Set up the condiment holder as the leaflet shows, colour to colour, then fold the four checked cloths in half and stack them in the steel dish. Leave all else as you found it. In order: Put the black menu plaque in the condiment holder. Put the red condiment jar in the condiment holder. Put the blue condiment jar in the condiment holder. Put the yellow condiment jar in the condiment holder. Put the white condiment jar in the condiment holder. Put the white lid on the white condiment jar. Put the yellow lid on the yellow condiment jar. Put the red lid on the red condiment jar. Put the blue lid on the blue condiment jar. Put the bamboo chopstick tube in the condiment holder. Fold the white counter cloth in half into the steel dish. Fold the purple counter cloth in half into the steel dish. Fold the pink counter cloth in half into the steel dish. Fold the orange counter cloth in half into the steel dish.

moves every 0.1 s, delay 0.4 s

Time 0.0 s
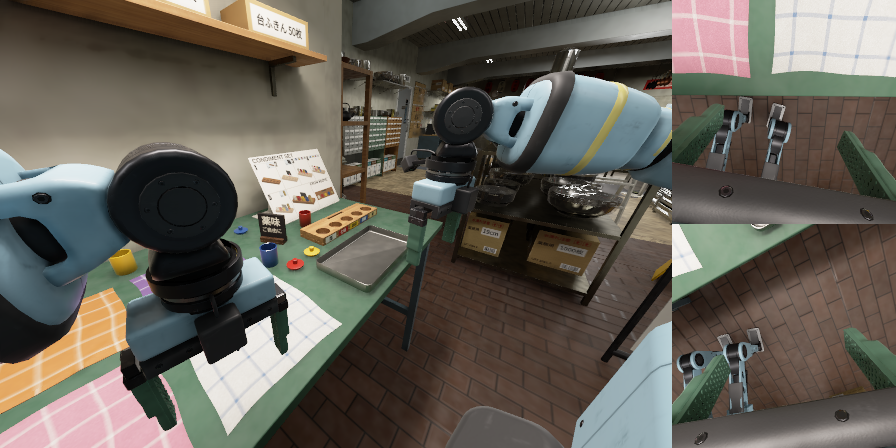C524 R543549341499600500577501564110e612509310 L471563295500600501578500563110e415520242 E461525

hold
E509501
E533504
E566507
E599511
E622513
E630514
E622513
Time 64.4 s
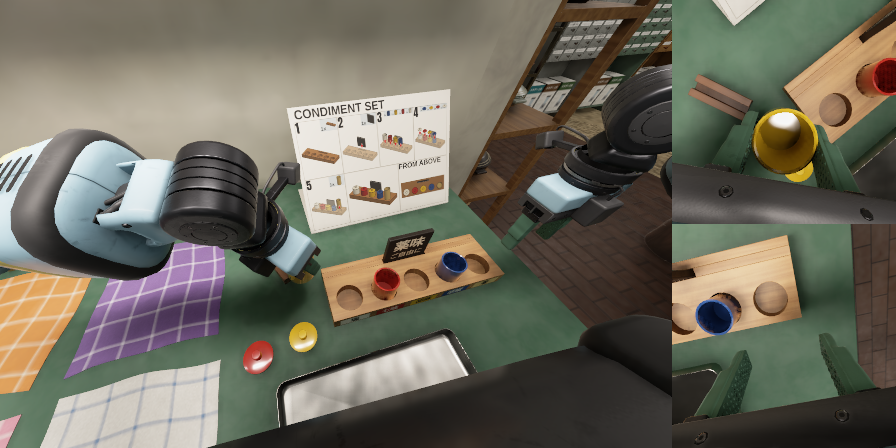C548 R584577315500600500596500527066e641540268 L488582308522593530580500440049e398540280 E488548

L547500508500504500500
L547500509501504499500
L547500509501504499500e545498506
L547500509500504499500e544496503
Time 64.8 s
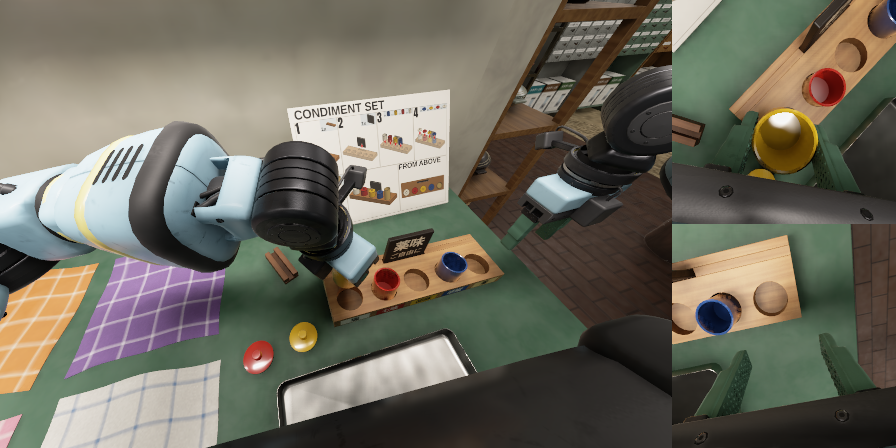C548 R584577315500600500596500527066e641540268 L508581307526593526572500431049e415539288 E488548

L544503508500504500500
L539506507501504500500
L526512505
L512515503500501499500
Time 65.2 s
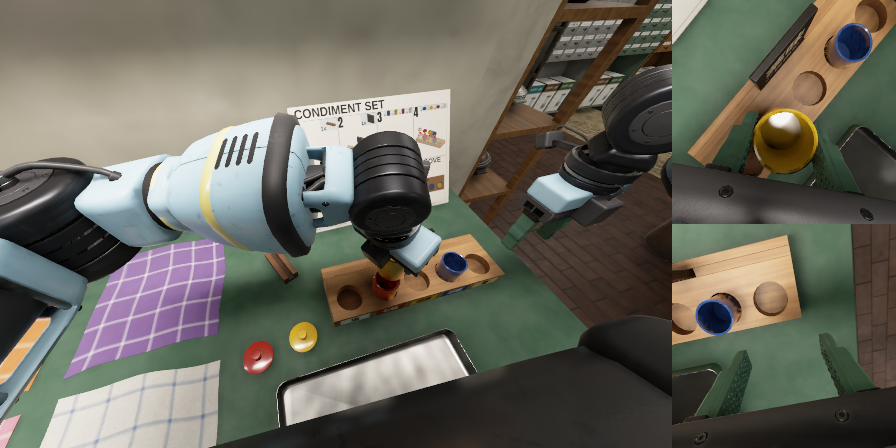C548 R584576315500600500596500527066e641540268 L529581310527593525568500426049e435538292 E488548

L503518501
L500520500
L500518500
L500513500
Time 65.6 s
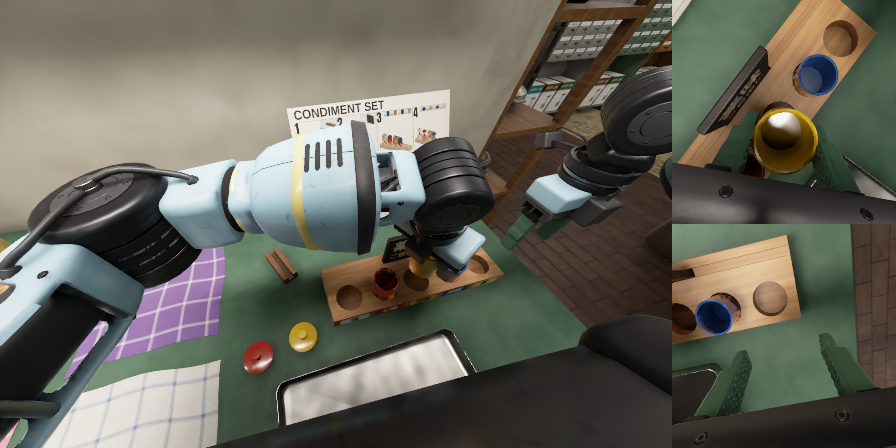C548 R583577315500600500596500527066e640540268 L543585313528593524564500423049e450540291 E488548

hold
L499502500
hold
L500500500
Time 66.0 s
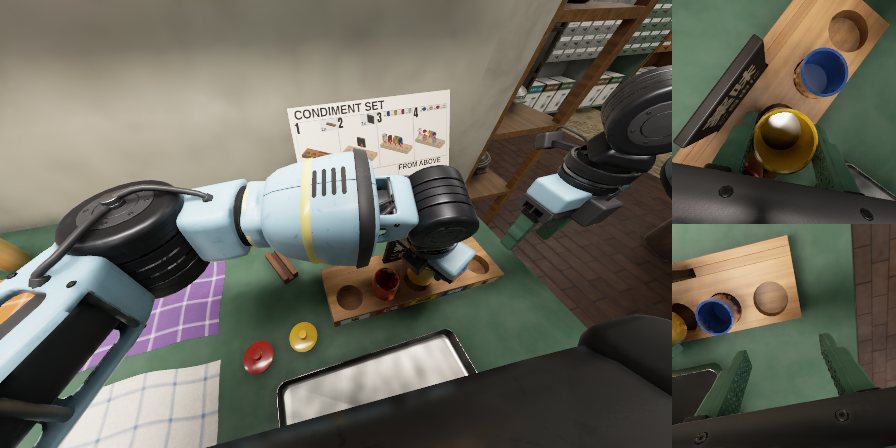C548 R583577315500600500596500527066e641540268 L544593313529593524564499423049e451545291 E488548

hold
L500501501
L500503501
L500506501
L500508501
L500509500
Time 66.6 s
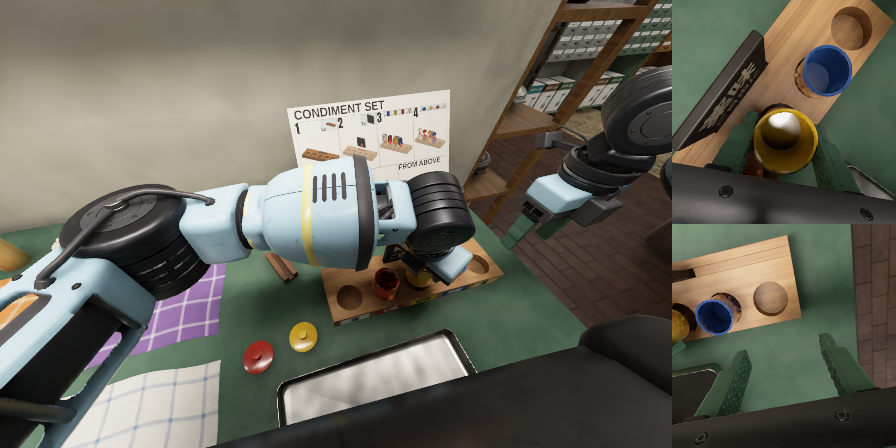C548 R584577315500600500596500527066e641540268 L544594313529593524564500423049e451546291 E488548

L500509500e500501500
L500507500
L500504500
hold
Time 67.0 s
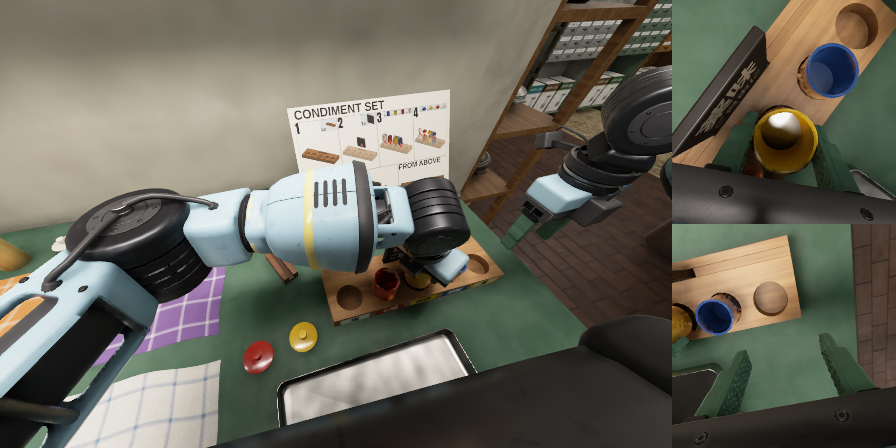C548 R584577315500600500596500527066e641540268 L544597314529593524564500423049e451547291 E488548

L500501500
hold
hold
L500501500
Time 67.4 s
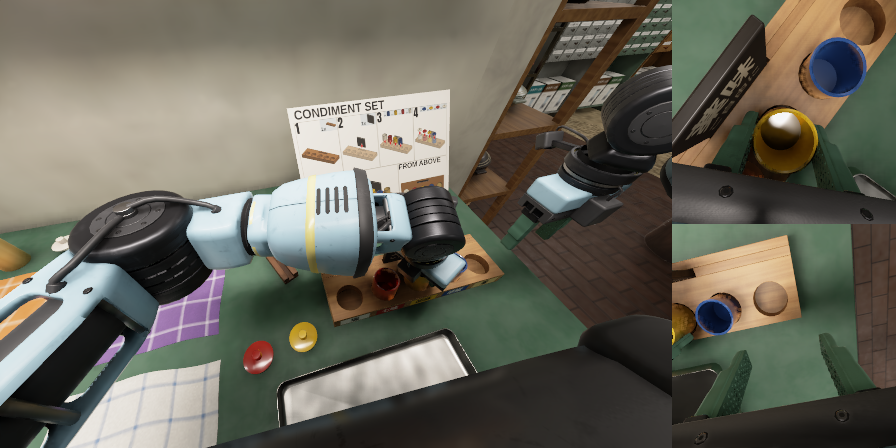C548 R584577315500600500596500527066e641540268 L544600314529593524564500423049e451548291 E488548

L500503500
L500506500
L500507500
L500506500
L500504500
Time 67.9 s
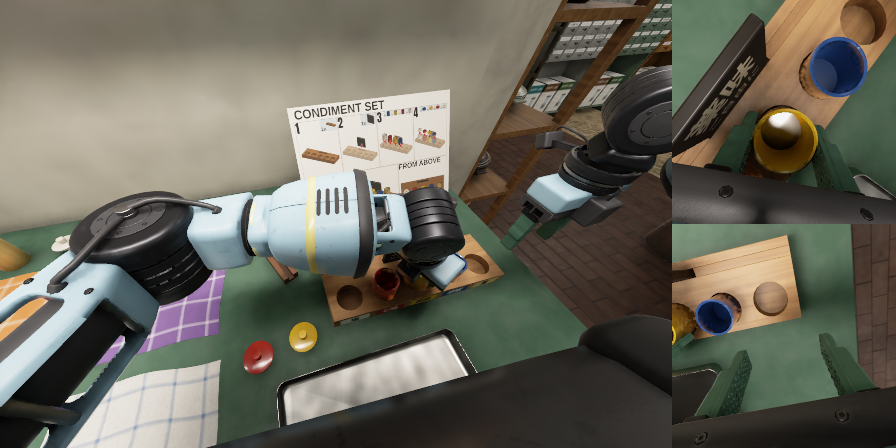C548 R584577315500600500596500527066e641540268 L544600314529593524564500423049e451548291 E488548

L500502500
hold
hold
L500501500500500500511
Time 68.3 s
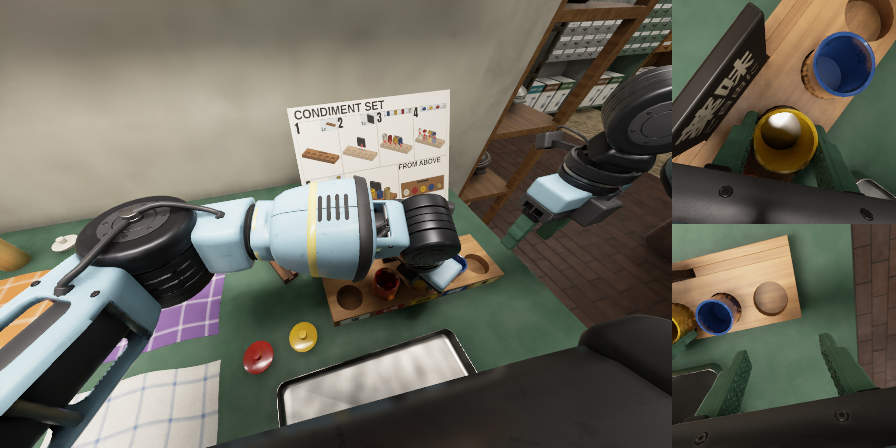C548 R584577315500600500596500527066e641540268 L544603314529593524564500423049e451550291 E488548

hold
hold
hold
hold
hold
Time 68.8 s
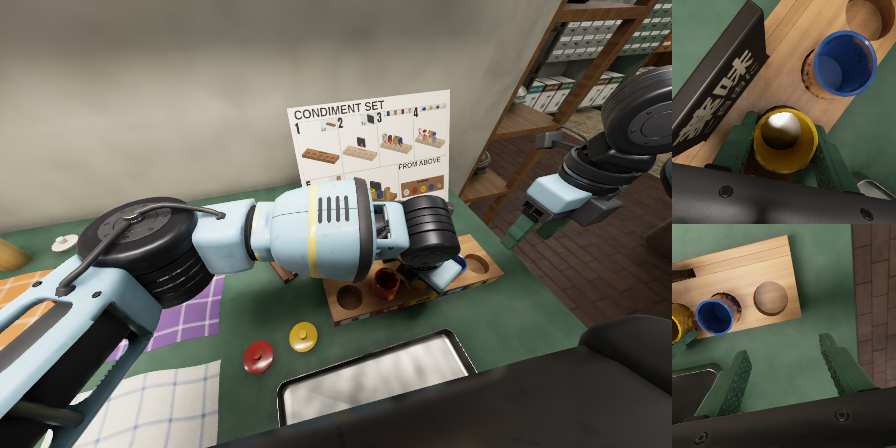C548 R584577315500600500596500527066e641540268 L544603314529593524564500423052e451550291 E488548

L500490500
L500479500
L500466500
L498459500
L490462499500499500500e492477502
L481472498500498500500
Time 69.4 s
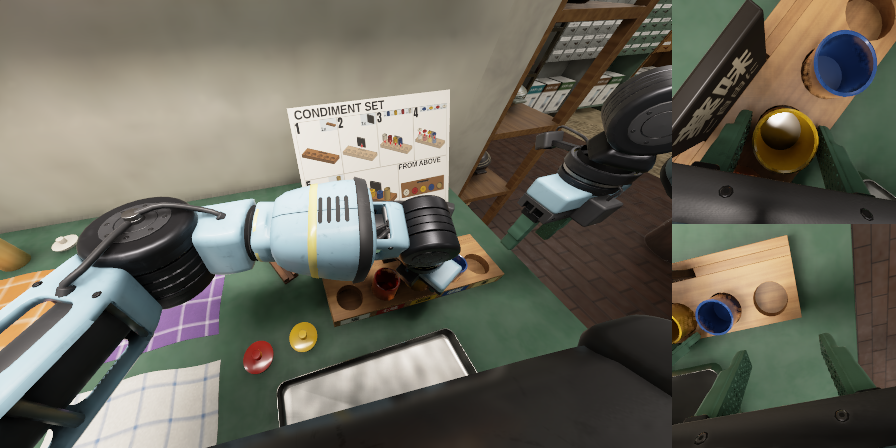C548 R584577315500600500596500527066e641540268 L544603314529593524564500423060e451549291 E488548

L468484496500497500500
L459493494500495500503
L453498494500495500500
L453499494500495500500e457499496
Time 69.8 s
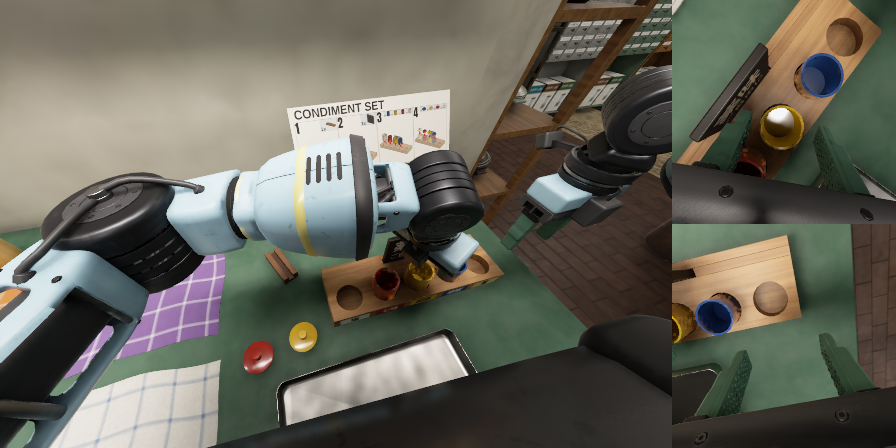C548 R584577315500600500596500527066e640540268 L542586313529593524564500424060e449541291 E488548

L453499493499495501500e456497493
L453499493499495501500e456497490
L453499495500494500500
L453501498500494500503
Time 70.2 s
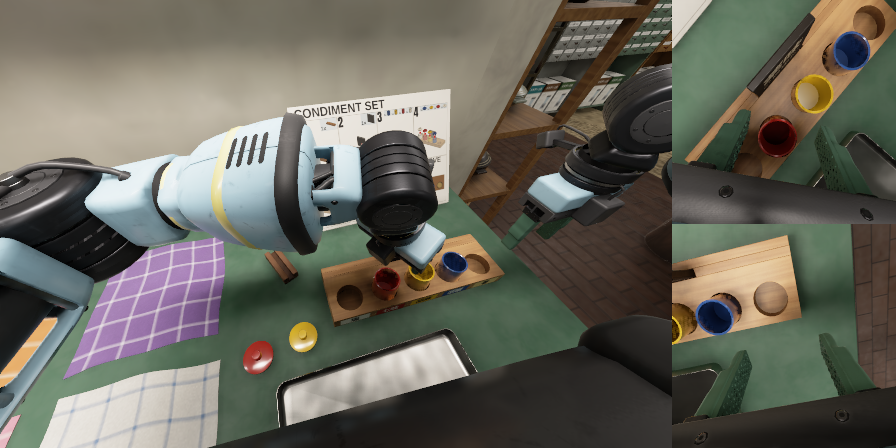C548 R584576315500600500596500527066e641540268 L526581311528592526569500428063e434539292 E488548

L454501504499493500500
L455502510499491501500
L455502515500490501500
L455503517500489500500
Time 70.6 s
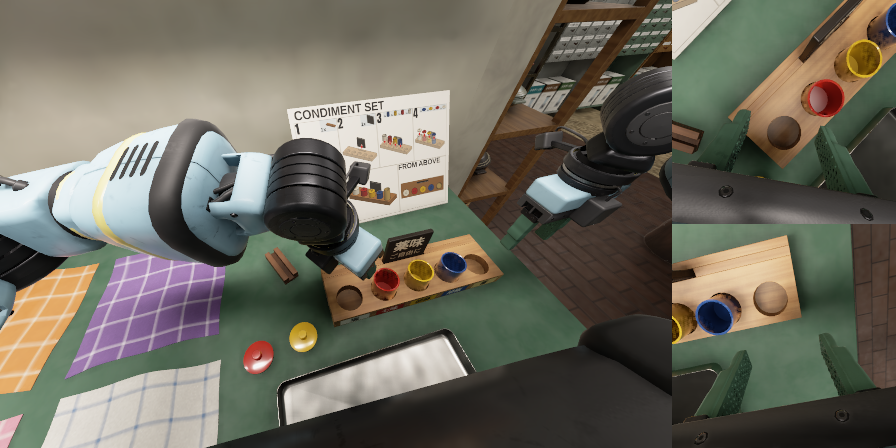C548 R584577316500600500596500527066e641540268 L505582309525592528575500433063e414539288 E488548

L455503518500489500500e472499481
L455503518500489501503
L456502518500490501500
L456502518500490500500
